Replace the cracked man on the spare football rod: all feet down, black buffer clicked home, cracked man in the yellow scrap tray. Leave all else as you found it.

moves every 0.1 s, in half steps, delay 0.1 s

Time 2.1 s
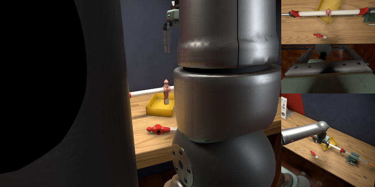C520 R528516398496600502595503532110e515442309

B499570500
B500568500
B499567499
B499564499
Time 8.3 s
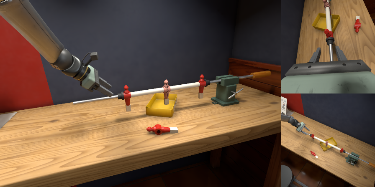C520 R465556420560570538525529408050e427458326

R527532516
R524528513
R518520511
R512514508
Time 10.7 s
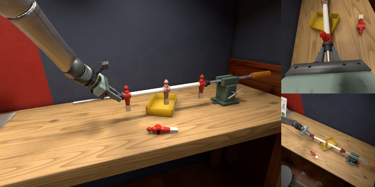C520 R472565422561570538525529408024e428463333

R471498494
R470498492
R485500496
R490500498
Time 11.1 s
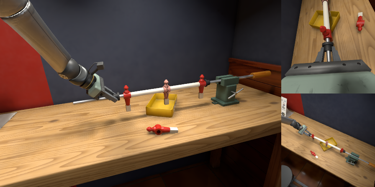C520 R467565421561570538525529408024e426463331

hold
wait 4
R503500501
hold
hold
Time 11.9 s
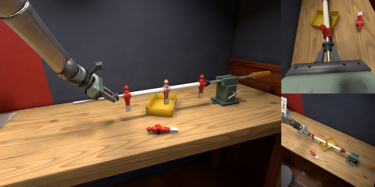C520 R467565421560570538525529408024e426463331

hold
R485500496
R465500490
R434500482
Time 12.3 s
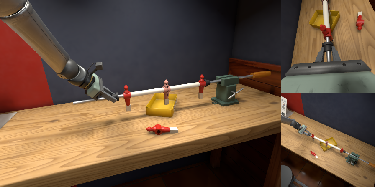C520 R466565420560570538525529408024e425463331

R414500476
R402500473
R397500473
R397500473
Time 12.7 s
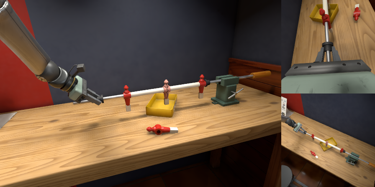C520 R445565415560570539525529408024e416461327

R399502472
R405502476
R416500479
R440500484503502503500
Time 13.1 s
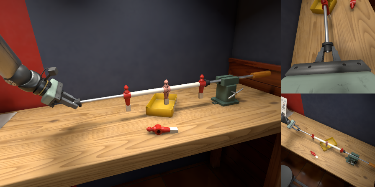C520 R426565409561570538525529408024e410461325

R463502491507504510500
R477504493514512525500
R481506493518524540500
R487510491516534550500
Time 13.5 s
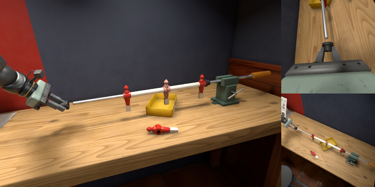C520 R415565406554574540513539409024e409459321

R488514488512540554500
R492514484508544556500
R497516479504544556500
R503522479503544554500
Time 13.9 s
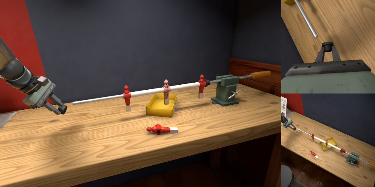C520 R413568404535587534473544414024e415456320

R510526480507540554500
R516532482516532554500
R521534484523524551500
R521534488529518548500
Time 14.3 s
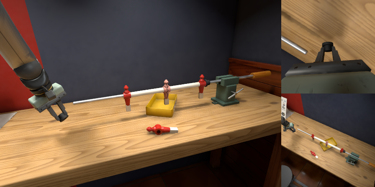C520 R416575399502593536431528433024e430453318

R521534493533514547500
R519538493533510547500e603526532
R515538495529508548500e608542543
R507534497519508542500e596546541
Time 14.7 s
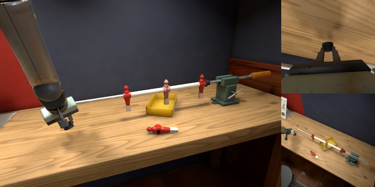C520 R420582397479581555418516445024e444456322

R501530497508506532500e575544534
R499526498502502519500
R499524498501500506500
R500514500
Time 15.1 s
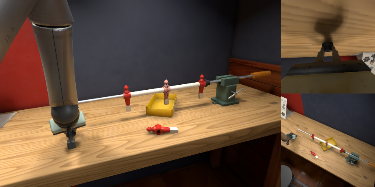C520 R421589397463568563413499450024e461466330

hold
R500504500
hold
R500504500499500498526
hold
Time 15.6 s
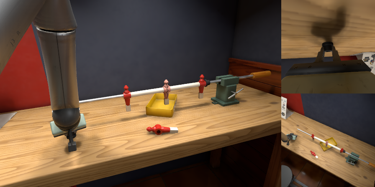C520 R421590397463568563413500450024e461466331

hold
hold
R502496499
R506486493
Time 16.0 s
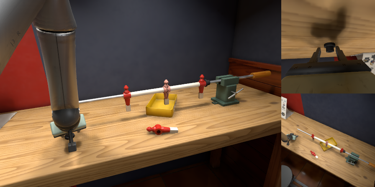C520 R421590396464569563413500450050e460466331

R509476485
R510472484501498493500
R516472486501494482500
R527464492500490462500
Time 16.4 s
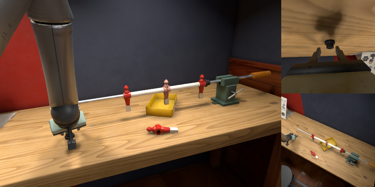C520 R423585394466570563414504449050e458460324

R539452498499484445500
R545442508496480438500
R554440517493478437500
R554442526490476441500
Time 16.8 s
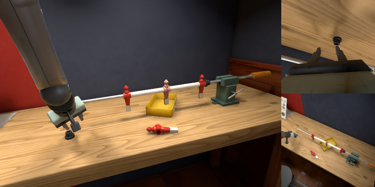C520 R432574394489580559429535439050e440450311

R553446533487478444500
R558450539483478444500
R564452548479476441500
R571460553475474441500
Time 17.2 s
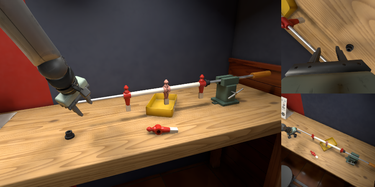C520 R444563402514585550462552423050e429449309

R572468555471474443500
R572480555468474444500
R570490551464474446500
R567498546461476450500
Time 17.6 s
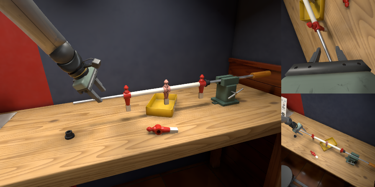C520 R458557412539584538496543410050e427453318

R567506540458478453500
R555512529462482460500
R540514519469486470500
R534518511481492482500
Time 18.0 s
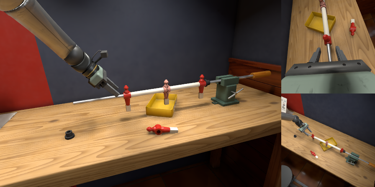C520 R473558421564574521523507403050e425466335

R535530508
R529530506
R520524506
R511514504
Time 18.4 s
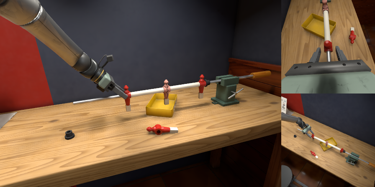C520 R479563423567572518526500403050e426470339

hold
hold
hold
hold
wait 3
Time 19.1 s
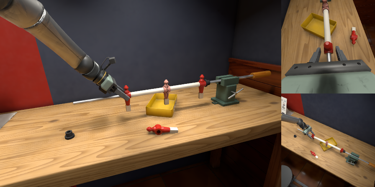C520 R481565424567572518526501403050e426471340

R500500500499500498460
R500500500499500498460
R498500501500500500465
hold
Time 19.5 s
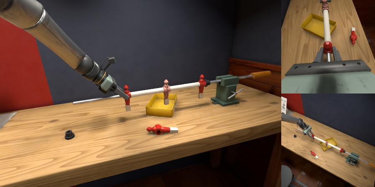C520 R481565424567572518526500403029e426471340

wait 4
R483500497
R463498491
R433498483
R410498478
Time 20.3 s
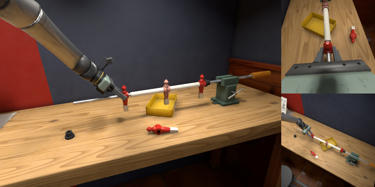C520 R477565422567572518526500403029e424470339

R398498474
R395500474
R394500472
R394498472
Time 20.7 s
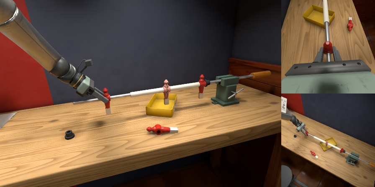C520 R453565416567572518526501403029e413467333

R393500473
R395500474
R402500475
R412500477
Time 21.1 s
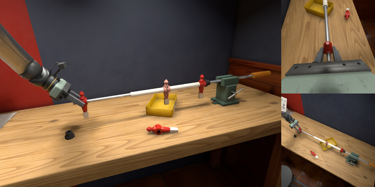C520 R429565410567572518526501403029e404467329

R435500484503502501500
R460500490509506505500
R480504490524518513500
R491506484541530521500
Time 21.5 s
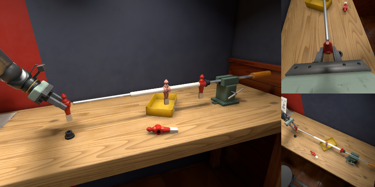C520 R417565406566573520522507403029e400466326

R500506476552536527500
R509506467556542531500
R527506463554544537500
R546504466553544539500
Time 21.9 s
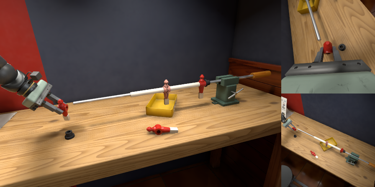C520 R418566400557576532488546412029e401459316

R570504470550546541500
R588506475545544541500
R600510482540540539500
R602514488537538538500
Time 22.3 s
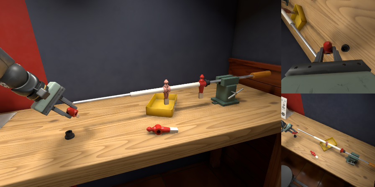C520 R432567395546578542450562439029e405454310

R599524494534538540500
R594530494532538540500e406568544
R591532496534540544500e428578568
R588536499536542549500e493560585
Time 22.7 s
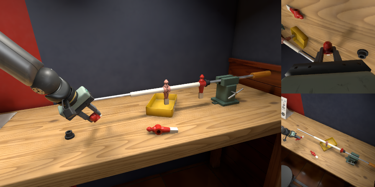C520 R456574393534579551416550479029e391465318

R585546498534544555500e551542591
R571552496532542556500e580530587
R546544494524534546500e577522566
R526536495516524534500e556518545
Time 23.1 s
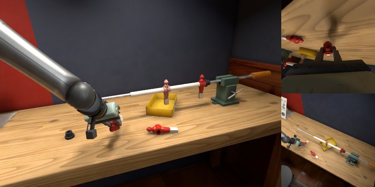C520 R472583392523576561403517514029e401472333

R510530498508512518500
R504526500503504505500
R500514500
hold
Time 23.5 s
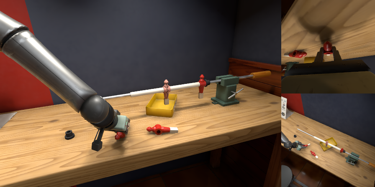C520 R476590392517575564404500527029e408477341

hold
R498502501498500501521
hold
hold
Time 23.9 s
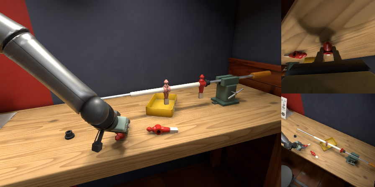C520 R476590392517575564404499527049e409477341

R499500498
hold
R497488493
R496474486499498498500
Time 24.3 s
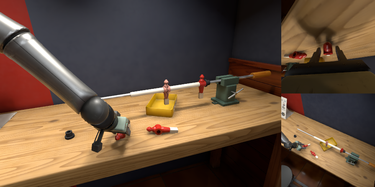C520 R476590391517575564404499527050e409476340

R497470484497494493500
R499470487495488485500
R502458495488474468500e467482467
R510442502480460452500e458480458
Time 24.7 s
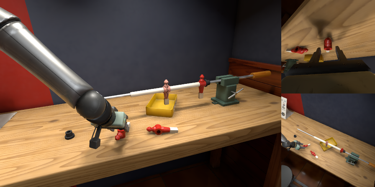C520 R475584389519575563403506522050e407471335

R516432517475452446500e469478457
R525428530472450445500e481478463
R532430545470448444500e495484476
R538434558466448445500e502496495
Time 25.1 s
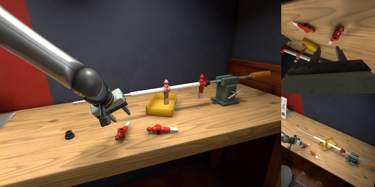C520 R478570392528577557412544484050e401466326

R545440569465448448500e498518521
R550450576465448448500e490542544
R551466578461448450500e493558561
R554478579459448450500
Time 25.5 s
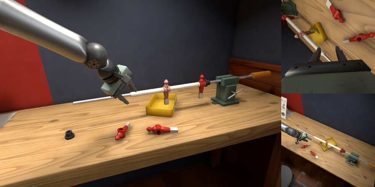C520 R489555409539578549457563435050e400473334

R554492574456448452500
R553504566456450457500
R544514552461454463500
R536522536468462469500
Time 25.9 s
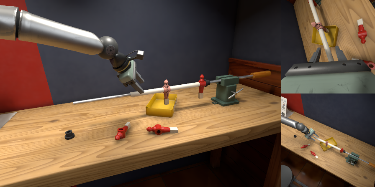C520 R501554425549577540508542410050e405487347

R530530526481478482500
R527538521
R524532513
R514522511502500499500
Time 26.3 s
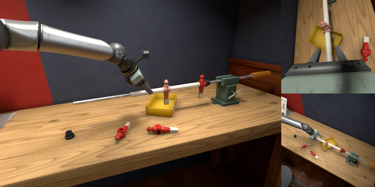C520 R508561430552577538525529407050e410493353

R507510506
R503504501
hold
hold
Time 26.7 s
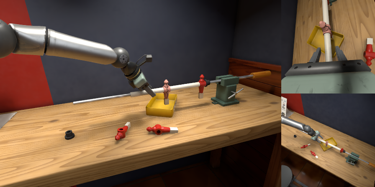C520 R509564431552576538525529408050e411494354

R500500500500500500460
R500500500500500500460
R500500500500500500460
R500500500500500500479
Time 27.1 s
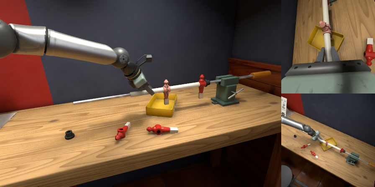C520 R509564431552576538525529408021e411494354

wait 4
R484500494
R463498491
R433498485
R412498477
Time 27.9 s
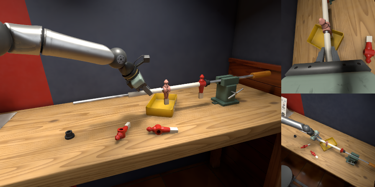C520 R504563430552576538525529408021e404493351

R400498474
R397500473
R395500474
R395500474
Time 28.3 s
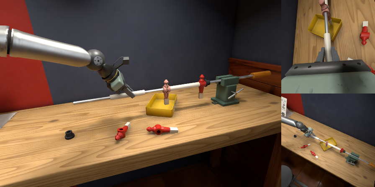C520 R484563425552576538525529408021e390492343

R397500473
R397500473
R395502474e429518438
R396502475
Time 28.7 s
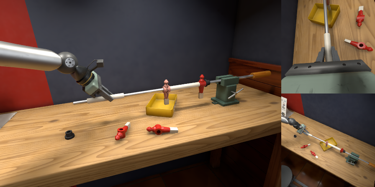C520 R461563418552576538525529408021e372495330

R397500473
R397500473
R397500473
R398500474
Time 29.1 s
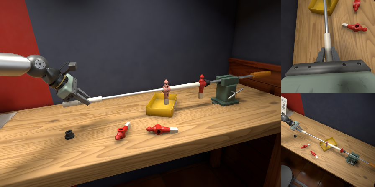C520 R438563412552576538525529408021e358501315

R401500475
R406500477
R423502481
R440502486497496499500
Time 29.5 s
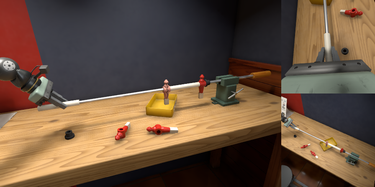C520 R415563406552576538525529408021e349508301

R453504499492482497500
R462506513487464495500
R469510538481446491500e525444515
R473514561479434488500e538438540
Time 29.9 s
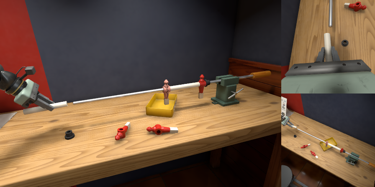C520 R403564407547578542544521413021e349504298

R491520581481438487500e546450567
R514528593486448489500e553466586
R532540593491462491500e556484593
R541550584495474494500e553504590
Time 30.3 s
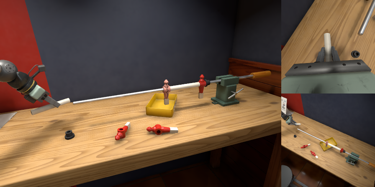C520 R403570425535580549578504437021e360497315

R545562574498482496500
R544572561499488498500
R531566543499492498500
R518556525499494498500
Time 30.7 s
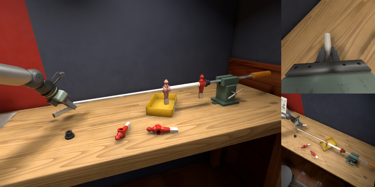C520 R412584440531580551585500448021e369503331

R509540509500496500500
R505528502
R502514499
hold
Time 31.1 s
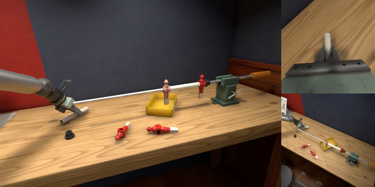C520 R414592442530580552587500450021e370505334

hold
R501504502
R502508504
hold
hold
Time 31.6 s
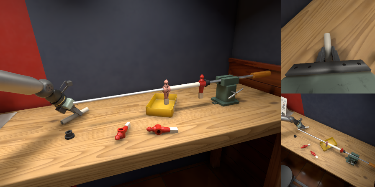C520 R414592443530580552587500450021e370506335

R501508502500500500529
hold
hold
hold
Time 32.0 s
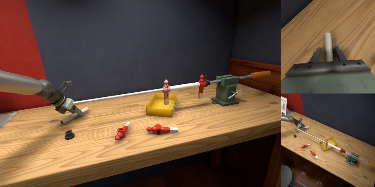C520 R413592443530580552587500450049e370506335

R505502497
R503490492
R498472486
R498444477500502500500
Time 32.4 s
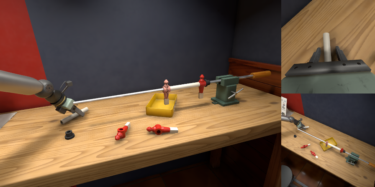C520 R414592442530580552587500450050e370505334

R506426471501506502500
R530416471502510504500
R554416473504516505500
R573422477505520506500
